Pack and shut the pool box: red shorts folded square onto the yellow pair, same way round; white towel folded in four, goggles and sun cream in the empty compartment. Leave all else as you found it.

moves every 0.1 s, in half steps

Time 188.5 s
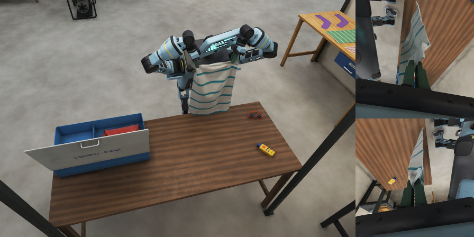C549 R534741572532595499478509597004e457738571 L593740586472595484526491404005e666735617

hold
hold
hold
hold
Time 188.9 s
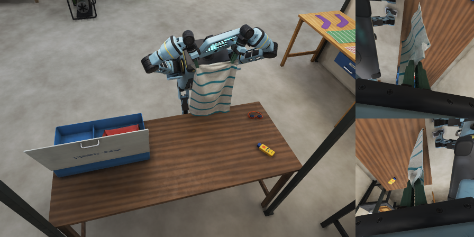C549 R534741572532595499478509597004e457738571 L593740586472595484526491404005e666735617

hold
hold
hold
hold
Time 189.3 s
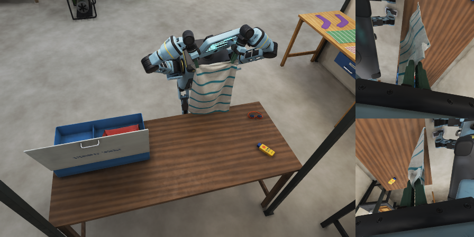C549 R534741572532595499478509597004e457738571 L593740586472595484526491404005e666735617

hold
hold
hold
hold
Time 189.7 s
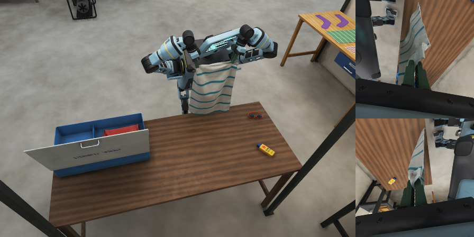C549 R534741572532595499478509597004e457738571 L593740586472595484526491404005e666735617

hold
hold
hold
hold
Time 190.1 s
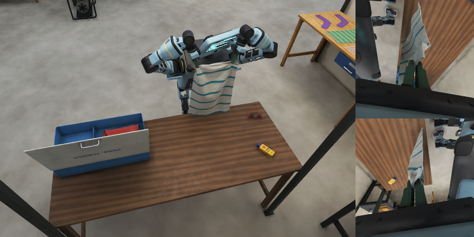C549 R534741572532595499478509597004e457738571 L593740586472595484526491404005e666735617

hold
hold
hold
hold
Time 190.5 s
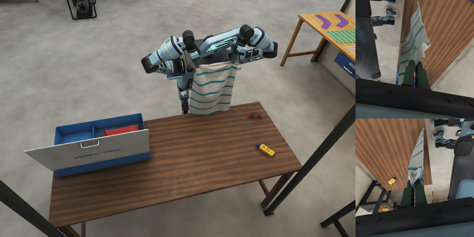C549 R534741572532595499478509597004e457738571 L593740586472595484526491404005e666735617

hold
hold
hold
hold
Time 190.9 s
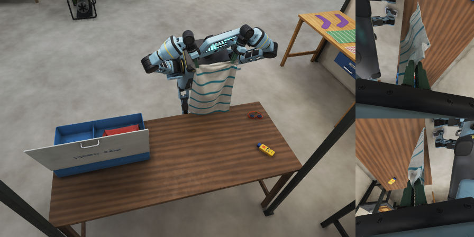C549 R534741572532595499478509597004e457738571 L593740586472595484526491404005e666735617

hold
hold
hold
hold
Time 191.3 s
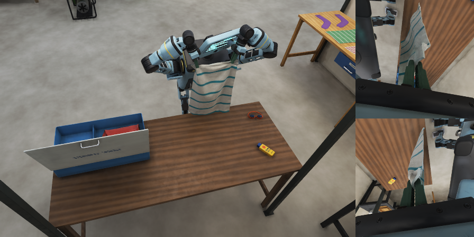C549 R534741572532595499478509597004e457738571 L593740586472595484526491404005e666735617

R501514490 L502514491
R503528481497500500500 L505528483499500499500
R505532474 L507532474
R506526470497500500500e493512496 L509526473497500500500e510512498
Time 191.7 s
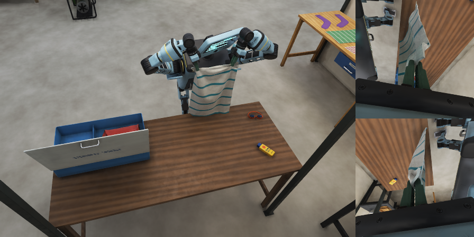C549 R535745568532595497478510597004e456740569 L593745583473595483526490404005e667737616

R507522469497500500500 L509522470497500500500
R507518469496502499500 L510520468496500499500
R507518466 L510518466
R508518461497500500500 L510518463499498499500
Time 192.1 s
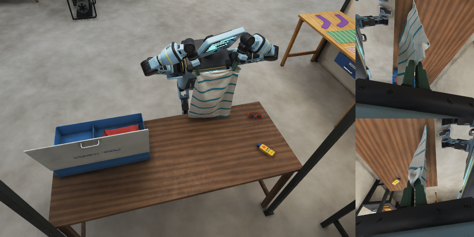C549 R537750561533594495479513597004e455743568 L595749576473594480526487404005e669740614

R510518463497500500500 L510518463499498499500
R508518464497500500500 L510518466
R507518466 L509518467499500499500
R507518466499502501500 L509520467
